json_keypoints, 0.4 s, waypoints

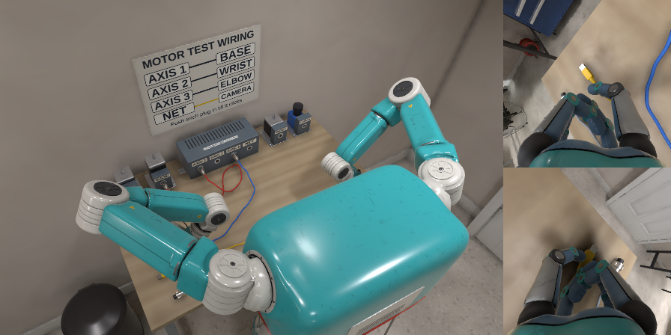R 308 -328 15, 1 -62 -79, -100 -3 1, 9, tips 0 -12 120, -17 0 77, 0 10 121, 11 0 99. L 287 336 54, -4 62 -79, 100 4 -2, 21, tips 0 10 121, -17 0 77, 0 -23 123, 11 0 98. Base. Camera -238 379 1048, 57 -30 -76, -45 -89 2
{"right": {"points": [306.0, -254.1, 109.0, 322.1, -327.9, 14.6, 293.1, -328.8, 14.8], "thumb": [0.0, -12.3, 120.1], "index": [-17.4, 0.0, 77.3], "middle": [0.0, 10.1, 120.7], "ring": [11.2, 0.0, 98.6]}, "left": {"points": [292.2, 262.6, 148.2, 307.3, 337.3, 53.4, 266.8, 335.5, 54.2], "thumb": [0.0, 10.5, 121.1], "index": [-17.4, 0.0, 77.1], "middle": [0.0, -23.5, 123.3], "ring": [11.3, 0.0, 98.4]}, "base": [0.0, 0.0, 0.000]}

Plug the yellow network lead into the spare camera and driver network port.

{"right": {"points": [306.0, -253.9, 109.0, 317.6, -327.9, 14.7, 297.6, -328.5, 14.8], "thumb": [0.0, -4.0, 116.0], "index": [-17.3, 0.0, 79.5], "middle": [0.0, -0.9, 114.6], "ring": [15.4, 0.0, 91.7]}, "left": {"points": [298.4, 288.2, 127.9, 313.2, 363.3, 33.2, 271.9, 360.7, 33.7], "thumb": [0.0, 11.4, 122.1], "index": [-17.2, 0.0, 79.1], "middle": [0.0, -23.4, 123.3], "ring": [15.6, 0.0, 92.9]}, "base": [-0.1, 0.0, 0.000]}
